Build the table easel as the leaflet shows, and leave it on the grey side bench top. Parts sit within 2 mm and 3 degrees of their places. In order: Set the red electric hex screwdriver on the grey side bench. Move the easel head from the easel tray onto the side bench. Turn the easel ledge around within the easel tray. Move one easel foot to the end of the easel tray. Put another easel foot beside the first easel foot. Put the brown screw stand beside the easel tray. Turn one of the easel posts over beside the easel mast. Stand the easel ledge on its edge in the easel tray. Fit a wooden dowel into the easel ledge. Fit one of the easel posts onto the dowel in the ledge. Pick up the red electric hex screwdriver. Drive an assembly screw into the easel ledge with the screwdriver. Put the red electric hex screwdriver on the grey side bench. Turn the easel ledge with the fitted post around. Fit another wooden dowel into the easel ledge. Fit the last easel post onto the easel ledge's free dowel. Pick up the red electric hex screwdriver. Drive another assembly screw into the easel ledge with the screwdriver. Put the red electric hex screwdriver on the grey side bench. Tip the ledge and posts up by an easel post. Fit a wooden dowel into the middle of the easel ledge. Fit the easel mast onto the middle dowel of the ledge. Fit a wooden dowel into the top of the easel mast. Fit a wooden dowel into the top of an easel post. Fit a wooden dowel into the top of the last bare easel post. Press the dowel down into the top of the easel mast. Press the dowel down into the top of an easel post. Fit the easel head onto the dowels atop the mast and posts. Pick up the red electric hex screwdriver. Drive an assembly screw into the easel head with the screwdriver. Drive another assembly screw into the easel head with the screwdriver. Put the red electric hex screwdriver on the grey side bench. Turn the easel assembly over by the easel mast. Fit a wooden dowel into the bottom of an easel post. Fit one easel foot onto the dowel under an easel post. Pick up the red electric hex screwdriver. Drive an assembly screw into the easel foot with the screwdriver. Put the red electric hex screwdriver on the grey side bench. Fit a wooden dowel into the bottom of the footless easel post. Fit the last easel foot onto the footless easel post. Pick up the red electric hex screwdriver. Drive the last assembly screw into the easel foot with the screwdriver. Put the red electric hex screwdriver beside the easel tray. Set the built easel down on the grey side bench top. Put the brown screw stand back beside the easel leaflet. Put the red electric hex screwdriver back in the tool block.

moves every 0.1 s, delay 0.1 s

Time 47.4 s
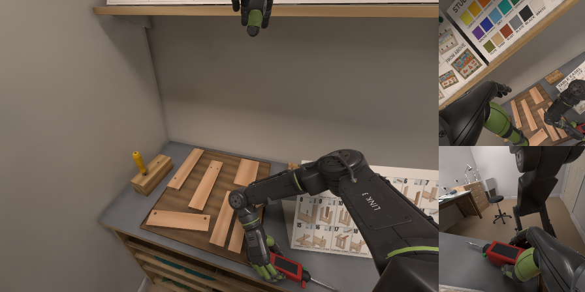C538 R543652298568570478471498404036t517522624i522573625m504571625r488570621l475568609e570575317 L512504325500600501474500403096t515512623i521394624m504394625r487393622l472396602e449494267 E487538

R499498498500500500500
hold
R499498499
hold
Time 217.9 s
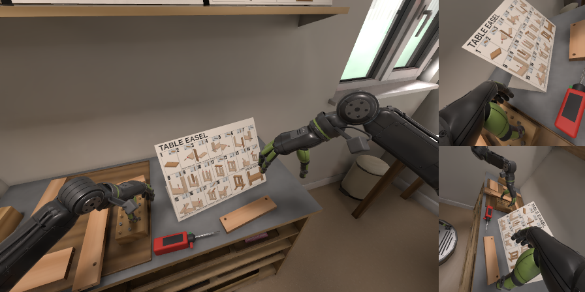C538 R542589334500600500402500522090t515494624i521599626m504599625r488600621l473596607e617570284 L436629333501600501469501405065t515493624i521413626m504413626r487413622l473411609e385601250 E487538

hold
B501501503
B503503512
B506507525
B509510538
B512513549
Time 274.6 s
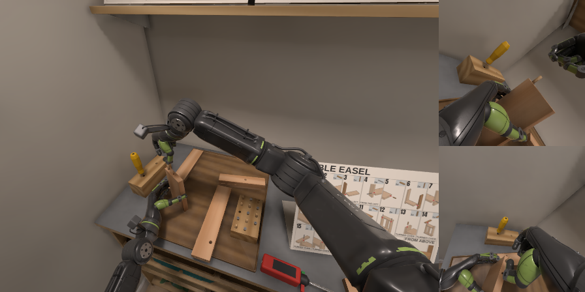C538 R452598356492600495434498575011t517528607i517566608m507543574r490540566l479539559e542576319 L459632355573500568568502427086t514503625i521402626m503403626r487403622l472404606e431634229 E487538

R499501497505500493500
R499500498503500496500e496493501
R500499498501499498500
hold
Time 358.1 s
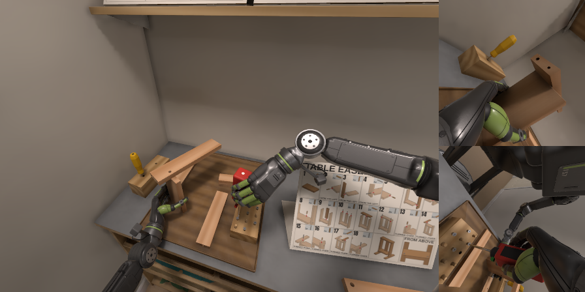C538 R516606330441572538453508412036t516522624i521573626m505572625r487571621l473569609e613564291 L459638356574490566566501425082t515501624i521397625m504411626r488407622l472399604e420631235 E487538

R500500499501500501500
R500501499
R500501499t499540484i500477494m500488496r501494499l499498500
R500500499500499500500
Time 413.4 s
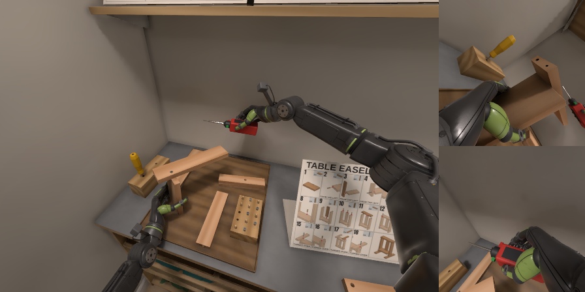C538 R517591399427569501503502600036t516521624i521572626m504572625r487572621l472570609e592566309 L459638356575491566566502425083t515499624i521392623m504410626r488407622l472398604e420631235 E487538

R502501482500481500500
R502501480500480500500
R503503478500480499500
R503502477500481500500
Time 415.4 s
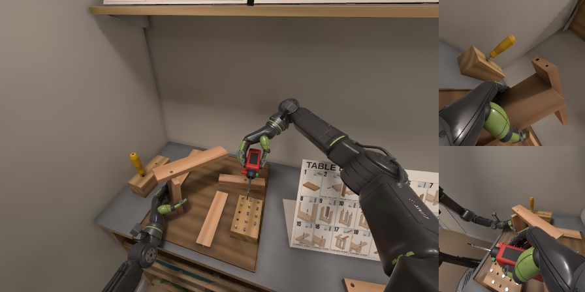C538 R526600350492569428401502513036t515521624i521572626m504572625r488572622l473571609e581573314 L460638356575491566566502425083t515499624i521392623m504410626r488407622l472398604e420631235 E487538

R501502475500481499500e494502502
R501502475500481499500e494502502
R501503475500481500500e495502502
R502504475500481500500t501540484r500495499l500497500e498499501
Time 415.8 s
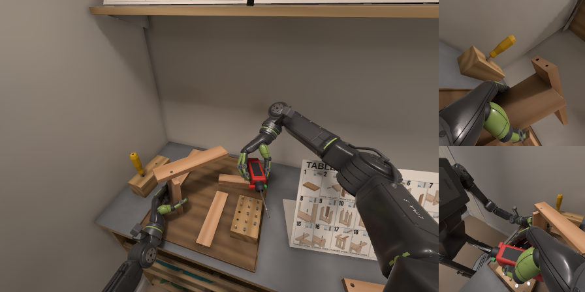C538 R527602339513569429401502484036t515521624i521572626m504572625r488572622l473571609e580574314 L460638356575491566566502425082t515499624i521394624m504410626r488407622l472398604e420631235 E487538

R503505474500481500500e499498502
R504506474500481500500e501495501
R505509474500481500500e501493502
R505511474500481500500e502491501
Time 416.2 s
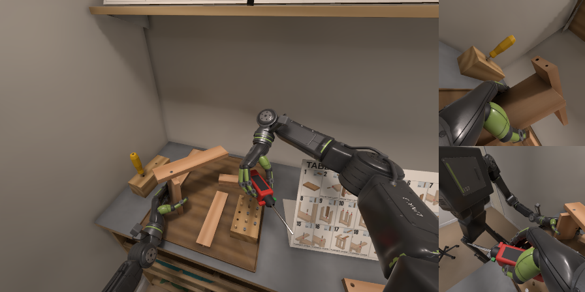C538 R530606328534569436410503456036t515521624i521572626m504572625r487572621l472571609e581572314 L460638356575491566566502425082t515499624i521394624m504410626r488407622l472398604e420631235 E487538

R506513474500482500500e502491501
R508515473500482500500e502496500
R509518473500482500500e502496500
R511523472500482500500e501499500
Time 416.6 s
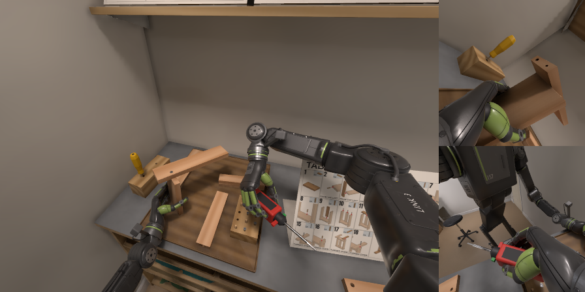C538 R535614317550569448426503432036t515521624i521572626m504572625r487572621l472571609e583569314 L460638356575491566566502425082t515499624i521394624m504410626r488407622l472398604e420631235 E487538

R513527472500482500500e502500499
R515531471500482500500e502505498
R518535470500482500500e503513496
R518537470500482500500e503516495
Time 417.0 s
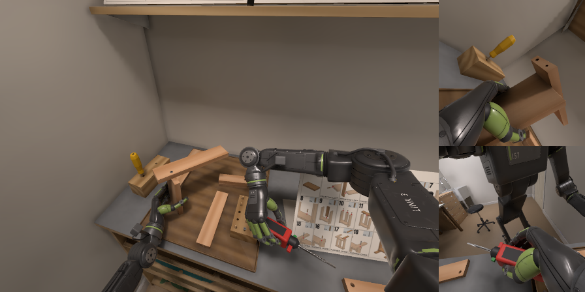C538 R542628306563569464448503415036t515521624i521572626m504572625r487572621l473571609e584572313 L460638356575491566566502425082t515499624i521394624m504410626r488407622l472398604e421631235 E487538

R517535472500484500500e501515496
R514528477500487500500
R510520483500490500500
R506514488500493501500
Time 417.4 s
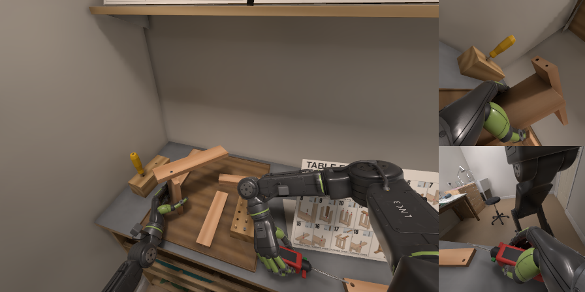C538 R549642297569568477466503406036t515521624i521572626m504572625r487572621l472571609e584578311 L459638356575491566566502425082t515499624i521394624m504410626r488407622l472398604e420631235 E487538

R504508492500496501500t502540484m501486495
R502503495501498500500
hold
R499499499500500500500
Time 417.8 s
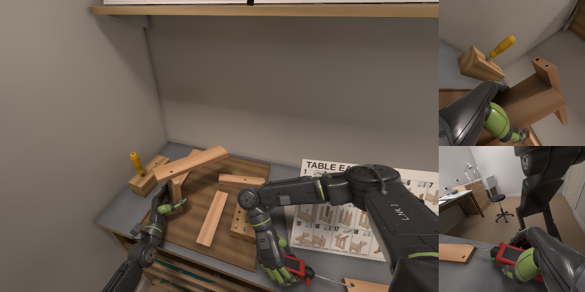C538 R550645295570569481471503404036t515521624i522572626m505572625r487572621l473571609e584579311 L460638356575491566566502425082t515499624i521394624m504410626r488407622l472398604e420631235 E487538

hold
hold
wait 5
R500505498504500501500
R500512497508499501500
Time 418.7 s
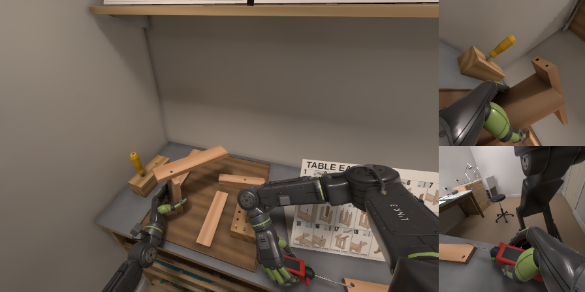C538 R550645295570569481470503405036t515521624i522572626m505572625r487572621l473571609e585580311 L460638356575491566566502425082t515499624i521394624m504410626r488407622l472398604e420631235 E487538

R501512497507499501500
R500509498505500501500
R500507499503500500500
R500504499
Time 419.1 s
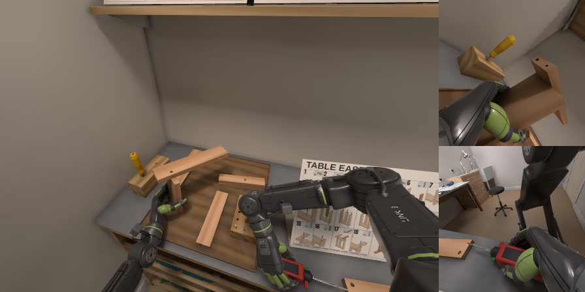C538 R550651294569571488471512405036t515521624i522572626m505572625r487572621l473571609e585581310 L460638356575491566566502425082t515499624i521394624m504410626r488407622l472398604e420631235 E487538

hold
hold
hold
R500498499500500500500
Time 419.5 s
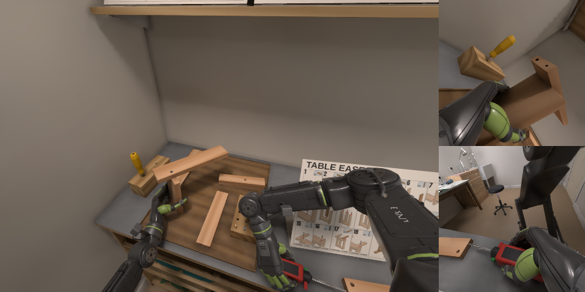C538 R550651294569571488471512405036t516521624i522572626m505572625r488572621l474571609e585581310 L460638356575490566566502425082t515499624i521394624m504410626r488407622l472398604e420631236 E487538

hold
Lt501445491i499525505m501514497l499509504
R499499499
R499498499500500500500
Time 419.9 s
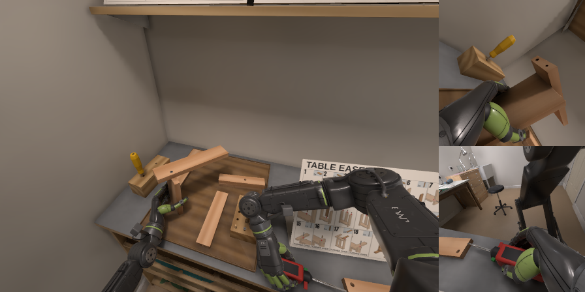C538 R550651294569572488471512405036t516521624i522572626m505572625r487572621l473571609e585581310 L460638356575491566566502425083t515499624i521393624m504410626r488407622l472398604e420631235 E487538

Lr501507500l498506503
hold
hold
R500499499t501533489i499483496m500489496r500496500 Ll499508504
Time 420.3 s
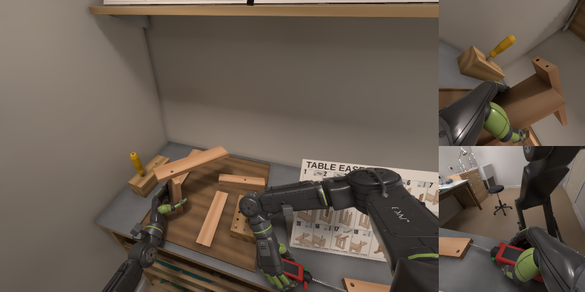C538 R550651294568572488471511405036t516521624i522572626m505572625r487572621l473571609e585581310 L460638356575490566566502425083t515499624i521392623m504410626r488406622l472398604e420631235 E487538

Rt500513497i500494499m500496499r500499500l500499500
Rt500499500i500501500m500501500r500501500l500501500
Rt500497500i500503500m500503500r500503500l500503500
Rt500496500i500505500m500505500r500505500l500505500
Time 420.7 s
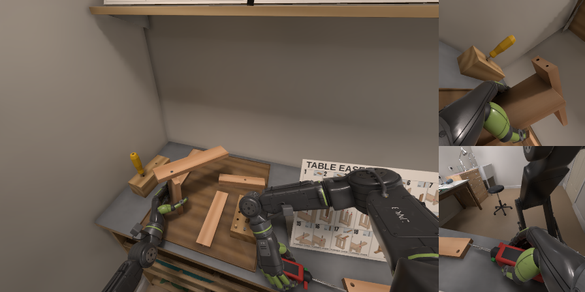C538 R551651294568572488471511405040t515519624i521573626m504574626r487573621l473571609e586581310 L460638356575490566566502425083t515499624i521392623m504410626r488406622l472398604e420631235 E487538

Rt500488500i500512500m500512500r500513500l498515500
Ri500508500m500508500r500515500l499515499
Rt500494500r500514500l499513499
Rt500501500r500509499l499507499
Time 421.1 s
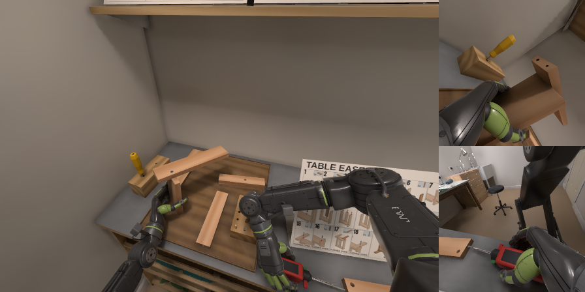C538 R551651294568572488471511405061t515508624i521584626m504584626r488586621l473587609e586581310 L460638356575490566566502425083t515499624i521392623m504410626r488406622l472398604e420631235 E487538

hold
Rr499503500l499497500
Rt500501500
Rr499500501l499496501
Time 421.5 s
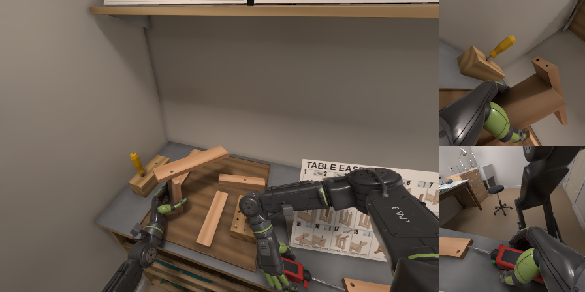C538 R551651294568572488471511405059t515510624i521584626m504584626r488591621l473589608e586581310 L460638356575490566566502425083t515499624i521392623m504410626r488406622l472398604e420631235 E487538

Rr499499501
Rr499498501l499497501
hold
R500500499r499497500
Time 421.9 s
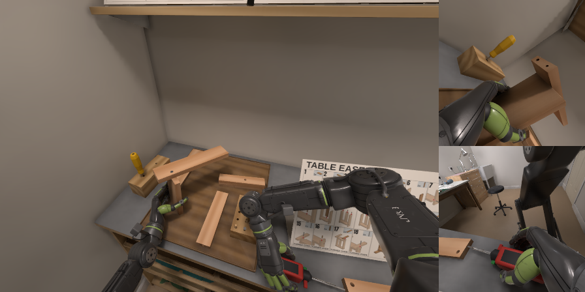C538 R550651294568572488471511405059t515510624i521584626m504584626r488590622l473587609e586581310 L460638356575490566566502425083t515499624i521392623m504410626r488406622l472398604e421631236 E487538

R500495500501500499500r499497500
R500488500r499497500l499499500
R499482499501500499500r500496500
R499480499l501501500
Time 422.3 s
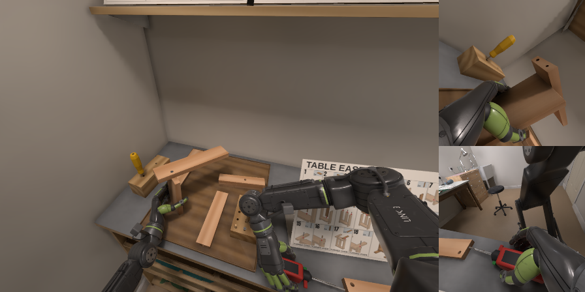C538 R550647294569572488471512405059t515510624i521584626m504584626r487587622l472585609e587579310 L460638356575490566566502425083t515499624i521393623m504410626r488406622l472398604e420631235 E487538

R499482499l501501500
R499486499
R499491499
R500494499
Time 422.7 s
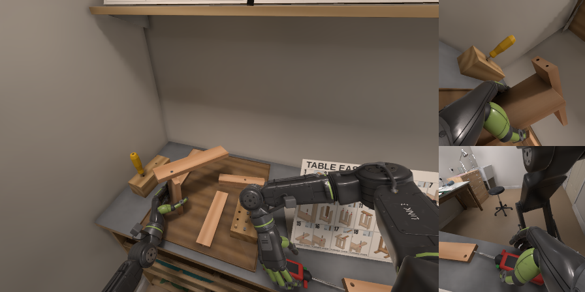C538 R550641294569571489471513405059t515510624i521583626m504584626r487584622l473586609e588576310 L460638356575490566566502425083t515499624i521393623m504410626r488406622l472398604e420631235 E487538

hold
R499498499
R499499499
hold
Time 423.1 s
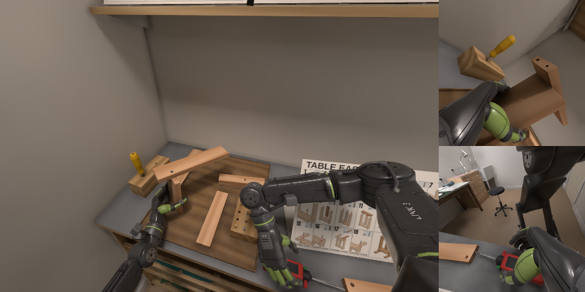C538 R550640294569571488471512405059t515510624i521584626m504584626r487584622l473586609e588576310 L460638356575490566566502425083t515499624i521393624m504410626r488406622l472398604e420631235 E487538

hold
hold
Rt500496500i499505500m500490496r500496499l500499500
Rt500489500i497513500m500476485r501481492l501487500
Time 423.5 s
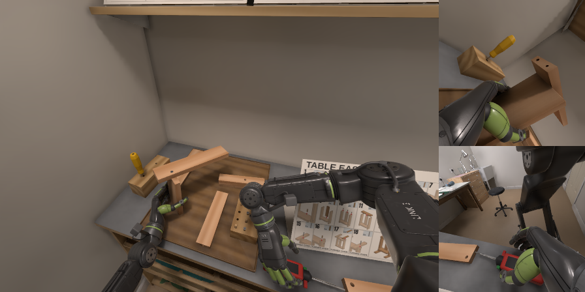C538 R550640294569571488471512405058t515510624i521584626m504583625r487584622l473586609e588576310 L460638356575490566566502425083t515499624i521393624m504410626r488406622l472398604e420631235 E487538

Rt500482500i495518499m501464464r502461472l505463489
Rt500483499i495516498m502473458r502463457l506456467
Rt500489498m501487472r502480459l504472456
Rr501495477l501492467
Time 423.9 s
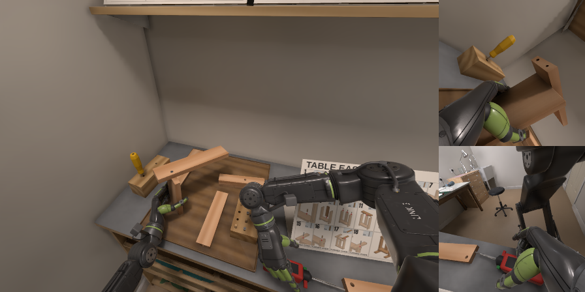C538 R550640294569571488471512405069t515491624i516604624m506545583r489541584l478541586e588576310 L460638356575490566566502425083t515499624i521393624m504410626r488406622l472398604e420631235 E487538

Rm500499494l500500486
Rm500500495r500500498l501500497
Rr500500498l501500498
Rr500500498
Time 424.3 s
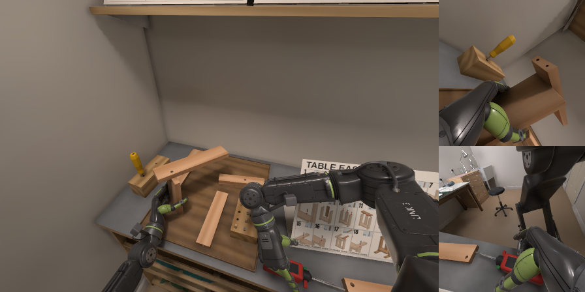C538 R550640294569571488471512405071t515488623i515604624m506543574r490539569l479538563e588576310 L460638356575490566566502425083t515499624i521393624m504410626r488406622l472398604e420631235 E487538

Rr500500498l500500498
hold
Rr500501499l500500499 Lt502445491l498509504
hold
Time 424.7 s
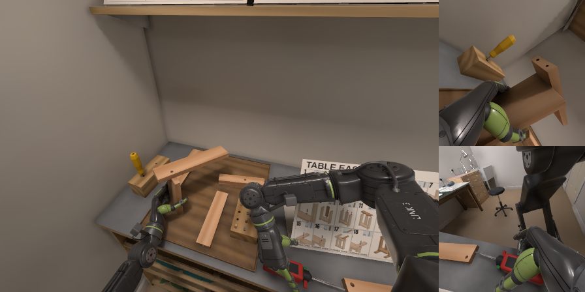C538 R550640294569571488471512405071t515487623i515604624m506543574r490539567l479539561e588576310 L460638356575490566566502425083t515499624i521393624m504410626r488406622l472398604e420631235 E487538

hold
Li498527505l498505502
R499498500501502500500t500507501i500493501 L499497499
R495497506503507502500t500512501i500488501 L499489499l497504502
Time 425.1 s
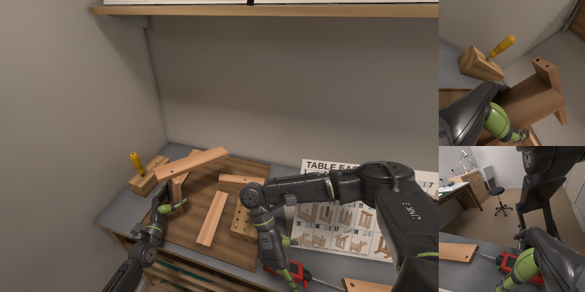C538 R550640294569571488471512405071t515488623i515604624m506543574r490540566l479539560e588576310 L460637356575490566566502425083t515499624i521392623m504410626r488406622l472399604e420631235 E487538

R491495512506512503500t500515501i500489500 L498480499501500500500l498510505
R489494515507515504500t500513500i500493499 L499473500504500503500r500504501
R488494516508516505500t500513500i500491499 L499473500506500507500l499505503
R488494516508516505500t500513500i500488500 L500479500509501511500t501445491r500506500l500508504
